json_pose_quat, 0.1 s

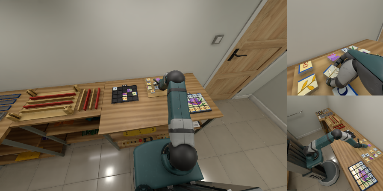R 785 -87 25, 53 42 -74, 62 -78 0, 27, tips 15 18 124, 15 76 125, 7 44 72. Base. Head -8 51. Camera 15 162 796, 62 -9 -78, -14 -99 0
{"arm": {"position": [0.785, -0.087, 0.025], "rotation": [0.118, -0.880, -0.308, -0.342], "gripper": 0.027, "thumb": [0.015, 0.018, 0.124], "index": [0.015, 0.076, 0.125], "middle": [0.007, 0.044, 0.072]}, "base": [0.000, 0.000, 0.000], "head": [-0.141, 0.891]}

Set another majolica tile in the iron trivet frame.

{"arm": {"position": [0.786, -0.087, 0.026], "rotation": [0.104, -0.886, -0.365, -0.266], "gripper": 0.011, "thumb": [0.016, 0.027, 0.123], "index": [0.016, 0.066, 0.124], "middle": [0.007, 0.044, 0.070]}, "head": [-0.141, 0.890]}
